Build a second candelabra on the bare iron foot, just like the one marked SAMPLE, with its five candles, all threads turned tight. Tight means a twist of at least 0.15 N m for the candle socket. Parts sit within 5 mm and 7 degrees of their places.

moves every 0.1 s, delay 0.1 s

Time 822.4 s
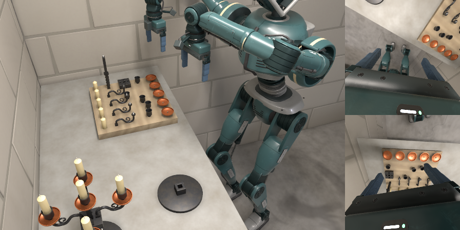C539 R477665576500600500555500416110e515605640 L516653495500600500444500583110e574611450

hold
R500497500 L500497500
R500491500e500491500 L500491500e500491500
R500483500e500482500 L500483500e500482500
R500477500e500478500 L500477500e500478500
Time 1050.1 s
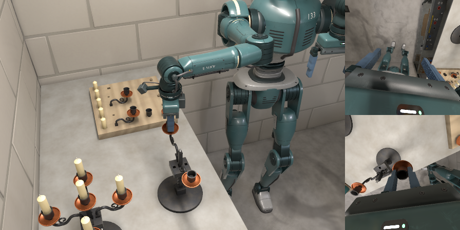C539 R494670444498600504495496600028e564617471 L618635462500600500401500489110e685593492

R501500500
R501501499
R501502499
R501503499
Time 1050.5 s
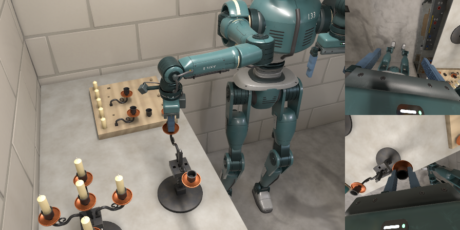C539 R495670444498600504495496600028e564617471 L618635462500600500401500489110e685593492

R501504499
R500504500
R500504500
R500505500
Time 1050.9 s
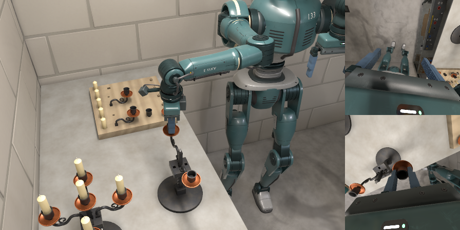C539 R495672443498600504495496600028e564618471 L618635462500600500401500489110e685593492

R500505500
R500504500
R500504500
R500505500
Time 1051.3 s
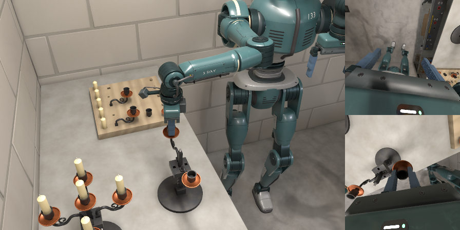C539 R495675443498600504495495600028e564619471 L618635462500600500401500489110e685593492

R500505500
R500503500
R500503500
hold
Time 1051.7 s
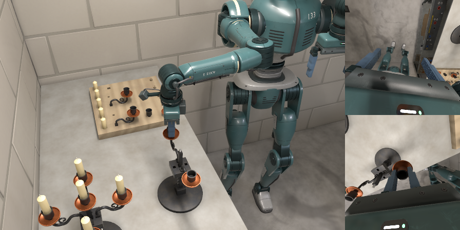C539 R495676444498600504495496600028e564620471 L618635462500600500401500489110e685593492

hold
R500500499500500500500
hold
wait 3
R500500500
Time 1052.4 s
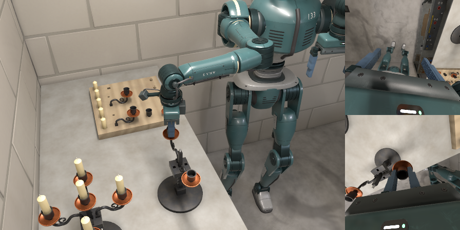C539 R494676444498600504495496600028e564620471 L618635462500600500401500489110e685593492

hold
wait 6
R500500500500500500511
hold
hold
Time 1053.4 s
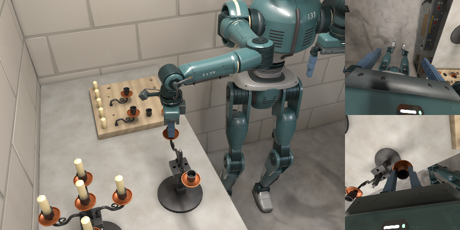C539 R494676444498600504495496600036e564620471 L618635462500600500401500489110e685593492

hold
R500497500
R501486499501500500500
R500477500501502500500
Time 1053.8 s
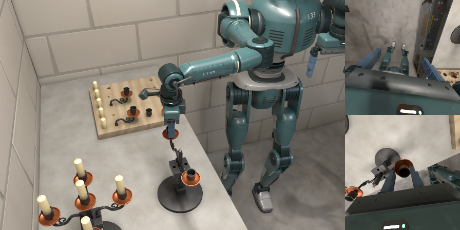C539 R495675444498600504495496600039e564620471 L618635462500600500401500489110e685593492

R494479509500509501500
R488488520499517502500
R480503532499524503500
R474516541499528503500
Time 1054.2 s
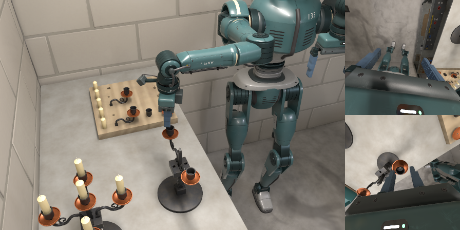C539 R491668450497600504513497599039e564616472 L618635462500600500401500489110e685593492

R472521545499529503500
R472521545499529504500
R472521546500530504500
R472521546501530504500
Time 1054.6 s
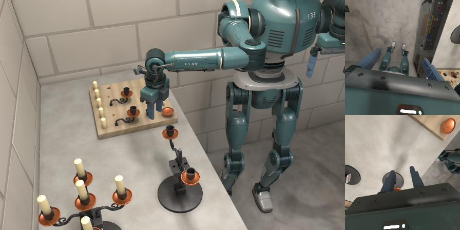C539 R479677469493600504555500583039e558621470 L618635462500600500401500489110e685593492

R472521546501529504500
R473521546501529503500
R473520546501530503500
R473520545502529503500
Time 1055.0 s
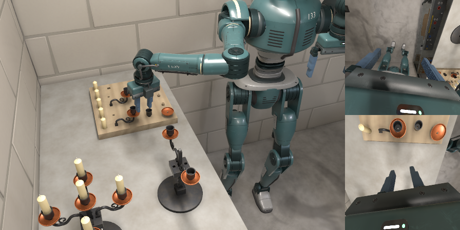C539 R466686490492599509586503550039e546628470 L618635462500600500401500489110e685593492

R475519543503527503500
R478517539502524503500
R483512529501518502500
R489508519501512501500
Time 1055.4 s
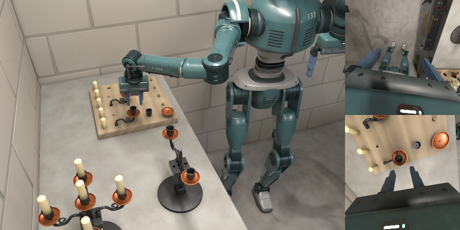C539 R456694508492599515599506513039e531634473 L618635462500600500401500489110e685593492

R495504509501506501500
hold
hold
R500499500
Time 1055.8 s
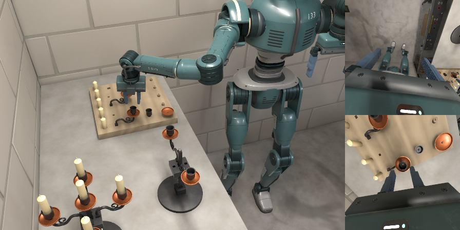C539 R454696511493598516600506505039e527636474 L618635462500600500401500489110e685593492

hold
R500500500
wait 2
R500508501
R500517503499500500500
R499521503
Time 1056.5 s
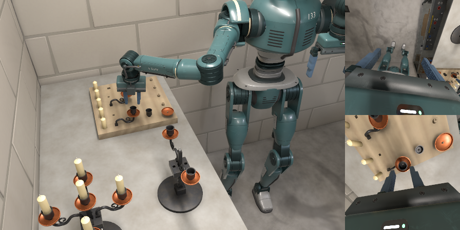C539 R454697511493598517600507506039e527636475 L618635462500600500401500489110e685593492

R498520503
R499518503
R499515502
R499509502
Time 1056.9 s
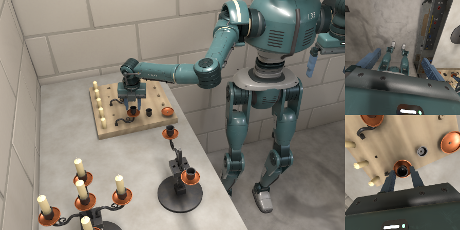C539 R453706513493598516600506505039e525640476 L618635462500600500401500489110e685593492

hold
hold
hold
R501500499500500500461
hold
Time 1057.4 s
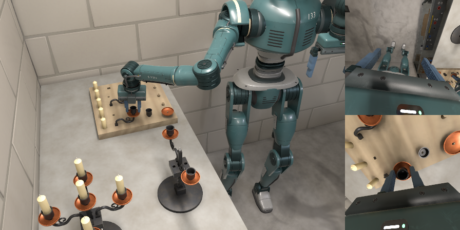C539 R453708513493598516600507505039e525641476 L618635462500600500401500489110e685593492

R500500500
hold
hold
hold
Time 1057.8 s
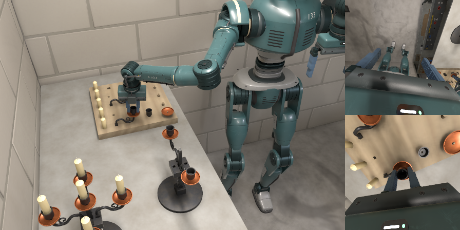C539 R453708513493599516600506505028e525641476 L618635462500600500401500489110e685593492

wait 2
R500492500
R501477501
R502470491500491500500
R501475474500476500500
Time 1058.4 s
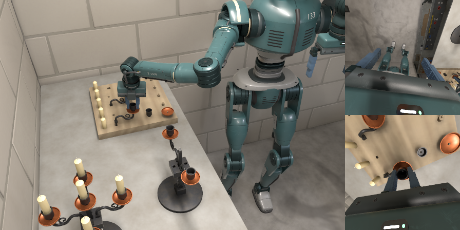C539 R453702513493598516600506507028e525639475 L618635462500600500401500489110e685593492

R500481458501463499500
R500482449501455499500
R502480444500451500500
R504479443500451500500
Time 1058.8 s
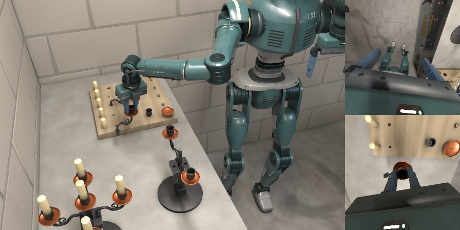C539 R454693494486599510578505562028e533634472 L618635462500600500401500489110e685593492

R506479442501450500500
R508479440501450500500
R511479440500450500500
R514479441500450500500
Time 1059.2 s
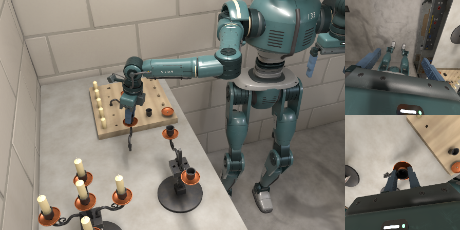C539 R457684467483599499513503599028e540628471 L618635462500600500401500489110e685593492

R516479442500451500500
R517480443500451501500
R519479443500450501500
R521479445500451501500
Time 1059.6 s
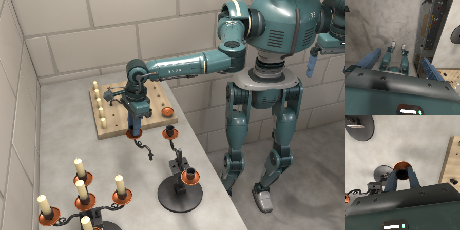C539 R464675441487599489440501580028e543622471 L618635462500600500401500489110e685593492

R522481450499452501500
R522484455499453500500
R519493466499459500500
R512505482499469500500
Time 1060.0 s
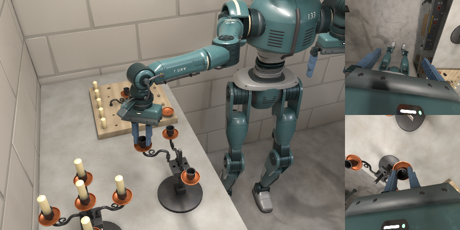C539 R474667420497599483402500519028e538618472 L618635462500600500401500489110e685593492

R507510493499480500500
R503505498500492500500
hold
hold
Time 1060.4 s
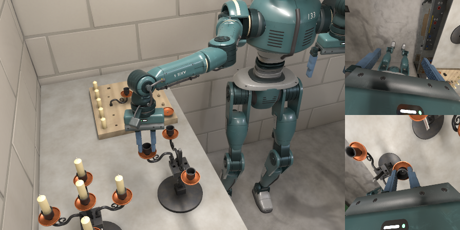C539 R477670417501599483400500494028e536619472 L618635462500600500401500489110e685593492

R499500501
hold
hold
hold
R502501495500499500500
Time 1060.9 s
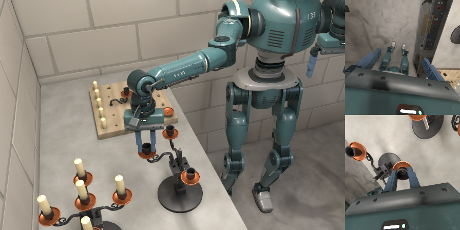C539 R477670417501599483400500495028e535619472 L618635462500600500401500489110e685593492

R504502491
R503502493
hold
hold
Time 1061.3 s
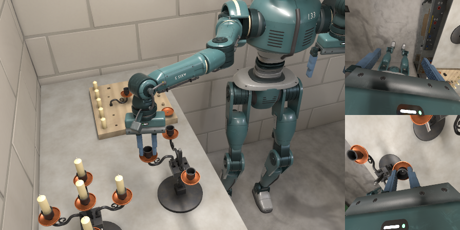C539 R478671414501599483400500494028e534620472 L618635462500600500401500489110e685593492

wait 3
R500499500
hold
R500500500
R501501501
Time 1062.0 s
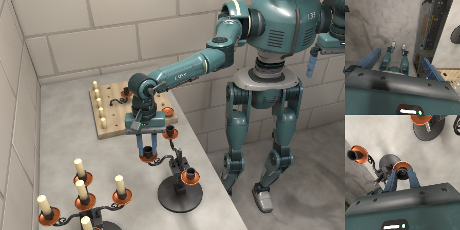C539 R478671414501599483400500494028e534620473 L618635462500600500401500489110e685593492

R501502501
R501502501
R501503501
R500504500
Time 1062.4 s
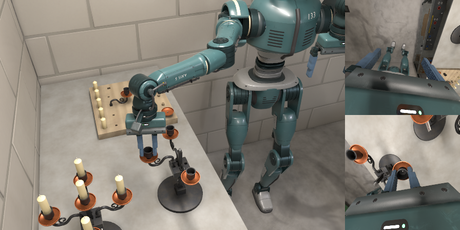C539 R478672414501599483400500494028e535620472 L618635462500600500401500489110e685593492

R500506500
R500505500
R500504500
R500504500
